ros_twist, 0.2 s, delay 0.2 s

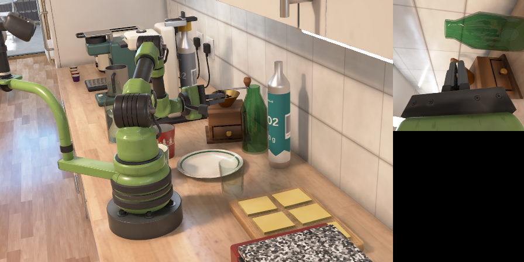R 436 7 168, 78 -62 -3, -19 -20 -96, 3. Camera -893 -658 653, 81 46 -37, 47 -88 -7

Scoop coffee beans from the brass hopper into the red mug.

twist: {linear: {x: -0.015, y: 0.029, z: 0.031}, angular: {x: 0.01, y: 0.10, z: -0.13}}
gripper: {position: 0.000}
